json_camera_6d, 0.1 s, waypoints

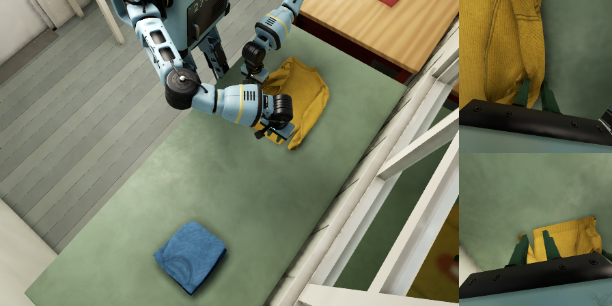R 167 -63 1141, 3 35 94, -79 -57 24, 30. L 117 -295 1368, 11 43 90, -78 -52 35, 23. Base. Camera 1180, -3 -37 -93
{"right": {"position": [0.167, -0.063, 1.141], "rotation": [-0.613, 0.746, -0.260, -0.790, -0.565, 0.238], "gripper": 0.030}, "left": {"position": [0.117, -0.295, 1.368], "rotation": [-0.615, 0.739, -0.274, -0.780, -0.521, 0.346], "gripper": 0.023}, "base": [0.000, 0.000, 0.000]}

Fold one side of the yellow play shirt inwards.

{"right": {"position": [0.167, -0.063, 1.141], "rotation": [-0.613, 0.744, -0.267, -0.790, -0.566, 0.237], "gripper": 0.030}, "left": {"position": [0.118, -0.293, 1.370], "rotation": [-0.612, 0.742, -0.275, -0.783, -0.518, 0.344], "gripper": 0.021}, "base": [0.000, -0.001, 0.000]}
